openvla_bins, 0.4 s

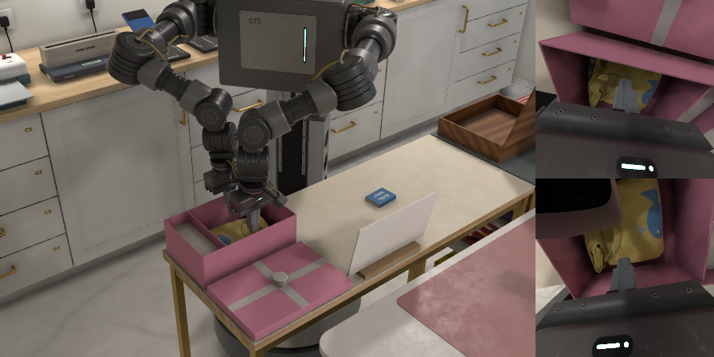R -92 79 1690, 12 87 47, -81 36 -47, 0. L -37 118 1626, -2 77 64, -80 37 -47, 0. Base. Camera 1053, -1 -84 -54

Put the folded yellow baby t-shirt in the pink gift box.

128 142 136 130 129 126 6 128 142 136 131 129 126 5 128 128 128
